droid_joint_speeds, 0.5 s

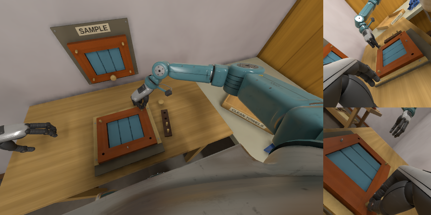R joints 71 29 -82 84 98 -53 -47, 473 -37 918, 0 6 -100, -1 100 6, 0, tips 14 39 125, 17 49 125, 6 44 68. L joints 39 84 -48 107 123 -53 -66, 393 340 988, 5 -14 -99, -35 92 -14, 66, tips 15 -6 125, 21 -87 125, 4 -87 125. Torso joints 357. Base. Camera 120 -23 1402, 54 -19 -82, -33 -94 0

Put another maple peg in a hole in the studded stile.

[-0.03, 0.39, 0.05, 0.51, 0.10, -0.18, -0.20, 0.87, -0.002, -0.035, 0.003, -0.003, 0.037, 0.001, 0.000, 0.000, 0.009, 0.00, 0.00, 0.00, 0.00, 0.00, 0.00, 0.00, 0.32, 0.000, 0.000, 0.000, 0.000, 0.000, 0.000, 0.000, 0.000, 0.000, 0.000, 0.000, 0.000, 0.000]
